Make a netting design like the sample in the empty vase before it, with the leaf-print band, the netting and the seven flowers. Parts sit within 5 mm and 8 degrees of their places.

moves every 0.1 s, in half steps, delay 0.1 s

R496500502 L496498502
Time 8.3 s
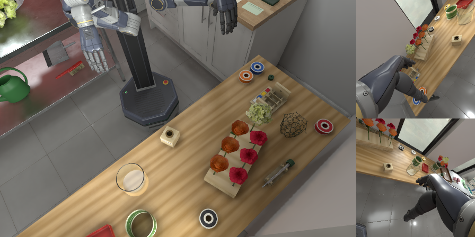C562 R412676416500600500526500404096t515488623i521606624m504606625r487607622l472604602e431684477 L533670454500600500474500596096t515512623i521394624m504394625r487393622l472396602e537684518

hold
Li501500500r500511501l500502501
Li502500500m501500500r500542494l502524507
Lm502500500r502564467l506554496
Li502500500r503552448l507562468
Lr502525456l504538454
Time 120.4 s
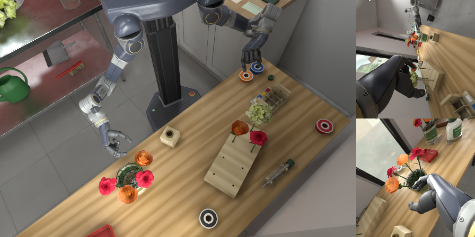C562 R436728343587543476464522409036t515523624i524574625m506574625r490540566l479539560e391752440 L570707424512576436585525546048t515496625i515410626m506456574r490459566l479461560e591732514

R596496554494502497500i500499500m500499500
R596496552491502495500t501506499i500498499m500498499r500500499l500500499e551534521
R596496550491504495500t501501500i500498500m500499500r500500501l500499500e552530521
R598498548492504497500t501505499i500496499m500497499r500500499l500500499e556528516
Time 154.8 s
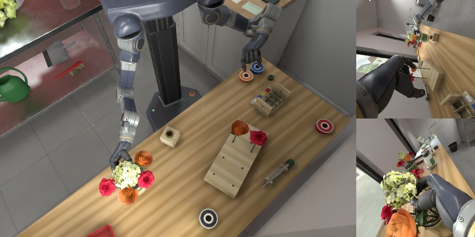C562 R435727309547527416413498451010t515534625i524560625m506558625r490540566l479539560e412757426 L570707424512576436585525546048t515496625i515410626m506456574r490459566l479461560e591733514

Rt500505500i500495500m500495500
Rt499500500i500495500m500499500
Rt500500499i500495500
Rt500506498i499499499m500497498
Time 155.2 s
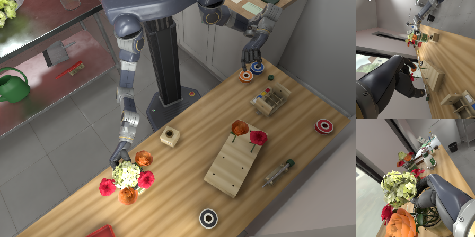C562 R435727309547527416413498451004t515536625i524555626m506555626r490540566l479539560e412757426 L570707424512576436585525546048t515496625i515410626m506456574r490459566l479461560e591733514

Rt501512497i499498499m500495498r500500498l500500498
Rr500500497l501500497
Rt501509497
Ri499496498r500500497l501501497
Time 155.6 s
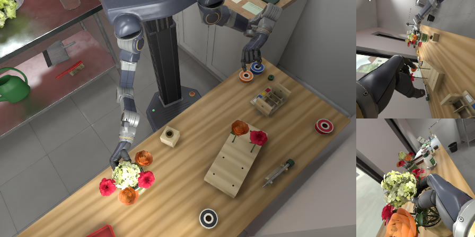C562 R435727309547527416413498451002t515538625i524555626m507555626r490540563l479539557e412757426 L570707424512576436585525546048t515496625i515410626m506456574r490459566l479461560e591733514

Rm499494497r500500497
hold
Rt501508498r500500497l500500498
R498498504498500500500
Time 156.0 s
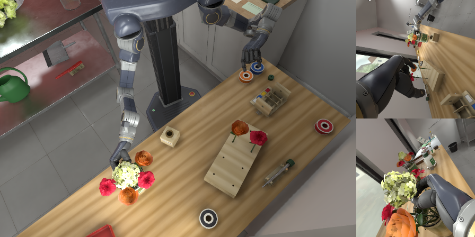C562 R435727309547527416413498451002t515537624i524554625m506554626r490540561l479540555e412757426 L570707424512576436585525546048t515496625i515410626m506456574r490459566l479461560e591733514

R497496508496500498500
R495496513491500495500i499497499m500496498r500501498l500501498
R493498513487500493500
R495500511489500493500
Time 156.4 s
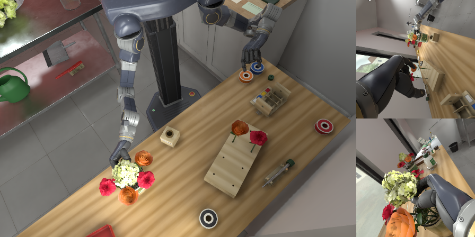C562 R434726310548521415413497451002t515538625i524555625m506554625r490541558l479541552e413759430 L570707424512576436585525546048t515496625i515410626m506456574r490459566l479461560e591733514

R497502506491500495500r499502499
R498502504496500496500
R498502502
hold
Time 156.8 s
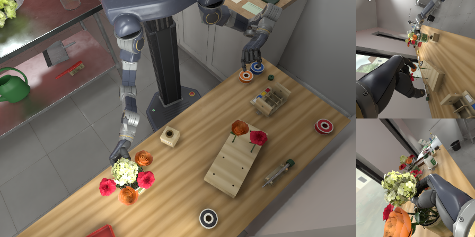C562 R434726311548517414413498451002t515538625i524555625m507554625r490542557l478541552e414761432 L570707424512576436585525546048t515496625i515410626m506456574r490459566l479461560e591733514

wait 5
R500498500
R504498496502500502500
R504498496504500504500
R504498498504500504500
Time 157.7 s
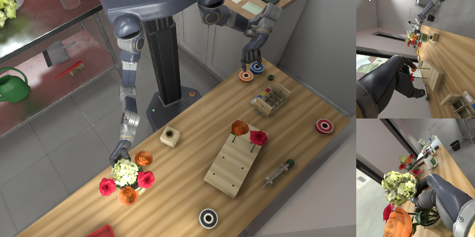C562 R434726310548520414413497451002t515538625i524555625m507554625r490542557l478541552e414760431 L570707424512576436585525546048t515496625i515410626m506456574r490459566l479461560e591733514

R502498498
R502498498502500502500
hold
R500500502
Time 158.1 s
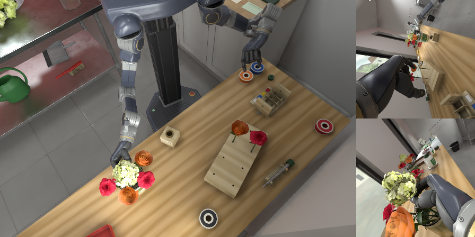C562 R435727309548521415413497451002t515538625i524555625m507554625r490542557l478541552e414759429 L570707424512576436585525546048t515496625i515410626m506456574r490459566l479461560e591733514

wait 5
Rt500504499i500499500m500497499
Rt500499500i500499500m500499500
Rt500498500i500501500m500502500
Rt500497500i500503500m500503500
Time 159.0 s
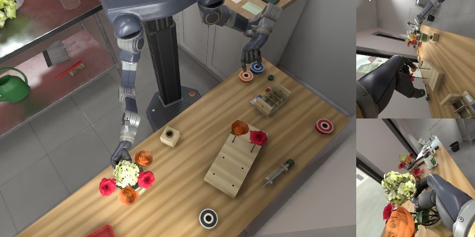C562 R435727309548521415413497451004t515536625i524555625m507554626r490542557l478541552e414759429 L570707424512576436585525546048t515496625i515410626m506456574r490459566l479461560e591733514

Rt500497500i500505500m500504500
Rt500493500i500508500m500509500r500500502l500500502
Rr500498503
Rt500496500r500497504l500498505
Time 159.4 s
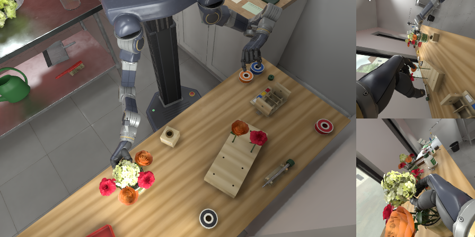C562 R435727309548521415413497451015t515531625i524561625m507561626r490542558l478541553e414759429 L570707424512576436585525546048t515496625i515410626m506456574r490459566l479461560e591733514

Rr500498504l500499503
Rr500499503l500500503
Rl501500502
Rr500500502
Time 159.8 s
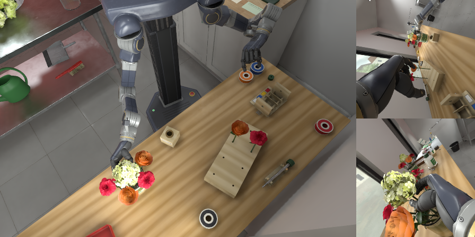C562 R435727309548521415413497451021t515529625i524564625m507564626r490540564l479540558e414759429 L570707424512576436585525546048t515496625i515410626m506456574r490459566l479461560e591733514

Rr500500502
Rr500500502l500500501
R498500502l500500501
R498504502r500501501
R498506502
R498506500l500499501
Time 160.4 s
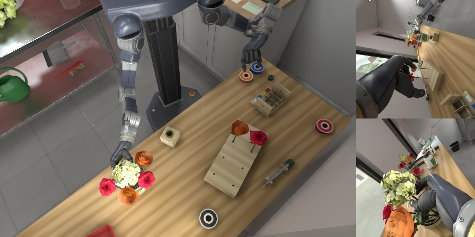C562 R435727310548521415413497451021t515529625i524564625m507564626r490540565l478540559e414759430 L570707424512576436585525546048t515496625i515410626m506456574r490459566l479461560e591733514

R500504500
R500504502
Rl501500500
hold
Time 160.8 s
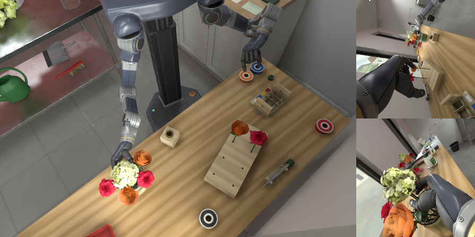C562 R435729309548522415413497451021t515529625i524564625m507564626r490540566l478539560e414760430 L570707424512576436585525546048t515496625i515410626m506456574r490459566l479461560e591733514

hold
R498500502
hold
hold
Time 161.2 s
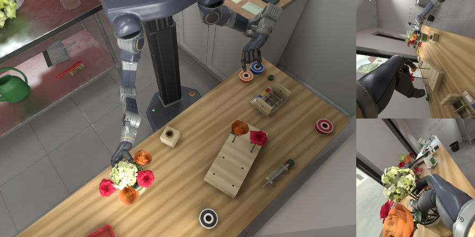C562 R435729310548522415413497451021t515529625i524564625m507564626r490540566l479539560e414760430 L570707424512576436585525546048t515496625i515410626m506456574r490459566l479461560e591733514

hold
hold
hold
Rl500501500
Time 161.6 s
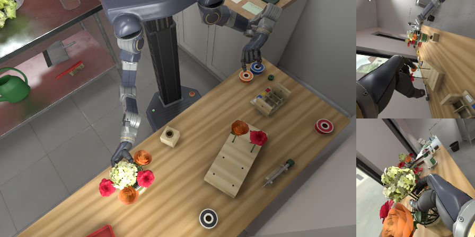C562 R435729310548521415413497451021t515529625i524564625m507564626r490540566l479539560e414760430 L570707424512576436585525546048t515496625i515410626m506456574r490459566l479461560e591733514

hold
hold
hold
R500500500
R500502500
